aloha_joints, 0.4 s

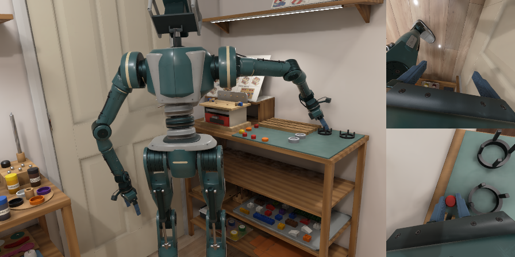R joints 78 66 -125 47 -98 52 98, 377 -746 884, -10 -52 -85, -98 20 -1, 25. L joints -9 35 -55 52 -130 10 147, 130 327 514, 14 -14 -98, 72 70 0, 110. Torso joints 491. Base. Camera -1325 -215 1387, 95 12 -28, 11 -99 -6
[-0.165, 0.609, -0.956, 0.909, -2.263, 0.176, 2.570, 1.00, 1.361, 1.158, -2.176, 0.820, -1.714, 0.903, 1.717, 0.23, 0.491, 0.000, 0.000, 0.000]

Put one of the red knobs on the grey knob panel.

[-0.165, 0.609, -0.958, 0.908, -2.260, 0.174, 2.569, 1.00, 1.438, 1.204, -2.179, 0.896, -1.770, 0.954, 1.722, 0.00, 0.491, 0.000, 0.000, 0.000]
